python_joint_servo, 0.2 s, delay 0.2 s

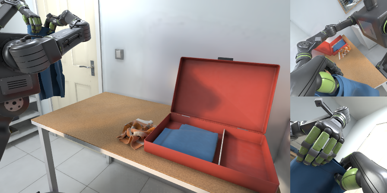R joints 108 -11 -80 52 137 -39 -34, 459 313 513, -2 60 -80, 6 80 60, 0, tips 17 46 121, 22 62 126, 4 58 125, -12 54 122, -27 56 109. L joints 107 64 -57 85 137 -109 -39, 357 310 518, 0 -13 -99, -2 99 -13, 0, tips 14 -47 121, 21 -59 126, 4 -57 125, -13 -52 122, -27 -53 109. Torso joints 468. Base. Camera -293 -843 501, 84 44 -33, 48 -88 4
right.servo_j([1.878, -0.187, -1.389, 0.901, 2.385, -0.682, -0.596])
right.gripper.move(0.000)
right.move_thumb(0.017, 0.046, 0.121)
right.move_index(0.022, 0.062, 0.126)
right.move_middle(0.004, 0.058, 0.125)
right.move_ring(-0.012, 0.054, 0.122)
right.move_little(-0.027, 0.056, 0.109)
left.servo_j([1.860, 1.125, -0.993, 1.485, 2.386, -1.902, -0.684])
left.gripper.move(0.000)
left.move_thumb(0.014, -0.047, 0.121)
left.move_index(0.021, -0.059, 0.126)
left.move_middle(0.004, -0.057, 0.125)
left.move_ring(-0.013, -0.052, 0.122)
left.move_little(-0.027, -0.053, 0.109)
torso.move(0.468)
base.move(0.000, 0.000, 0.000)

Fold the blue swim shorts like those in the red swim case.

right.servo_j([1.751, -0.151, -1.460, 1.039, 2.355, -0.537, -0.641])
right.move_thumb(0.018, 0.065, 0.112)
right.move_index(0.020, 0.044, 0.119)
right.move_middle(0.004, 0.052, 0.122)
right.move_ring(-0.012, 0.055, 0.121)
left.servo_j([1.681, 1.263, -1.005, 1.660, 2.349, -1.783, -0.809])
left.move_thumb(0.018, -0.067, 0.111)
left.move_index(0.020, -0.041, 0.119)
left.move_middle(0.005, -0.049, 0.122)
